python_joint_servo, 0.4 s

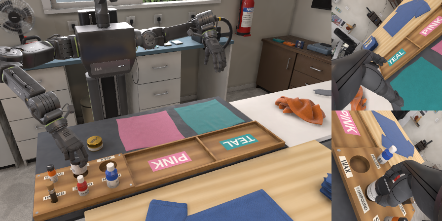R joints 100 42 -114 74 104 -39 -2, 655 -222 84, -1 0 -100, 86 51 -1, 40, tips 13 12 105, 20 64 105, 5 64 105, -8 34 48, -18 34 43. L joints 7 96 14 119 87 -73 32, 446 381 246, 0 0 -100, -100 0 0, 81, tips 13 10 103, 18 -89 104, 3 -90 105, -11 -90 102, -24 -88 86. Torso joints 639. Base. Camera 1345 -188 618, -81 32 -49, 37 93 -1
right.servo_j([1.748, 0.732, -1.996, 1.297, 1.807, -0.675, -0.036])
right.gripper.move(0.040)
right.move_thumb(0.013, 0.012, 0.105)
right.move_index(0.020, 0.064, 0.105)
right.move_middle(0.005, 0.064, 0.105)
right.move_ring(-0.008, 0.034, 0.048)
right.move_little(-0.018, 0.034, 0.043)
left.servo_j([0.127, 1.679, 0.237, 2.075, 1.515, -1.276, 0.552])
left.gripper.move(0.081)
left.move_thumb(0.013, 0.010, 0.103)
left.move_index(0.018, -0.089, 0.104)
left.move_middle(0.003, -0.090, 0.105)
left.move_ring(-0.011, -0.090, 0.102)
left.move_little(-0.024, -0.088, 0.086)
torso.move(0.639)
base.move(0.000, 0.000, 0.000)

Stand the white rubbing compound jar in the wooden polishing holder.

right.servo_j([1.739, 0.725, -1.996, 1.288, 1.801, -0.663, -0.034])
right.gripper.move(0.025)
right.move_thumb(0.014, 0.031, 0.101)
right.move_index(0.019, 0.055, 0.104)
right.move_middle(0.005, 0.055, 0.103)
right.move_ring(-0.009, 0.035, 0.047)
right.move_little(-0.018, 0.035, 0.043)
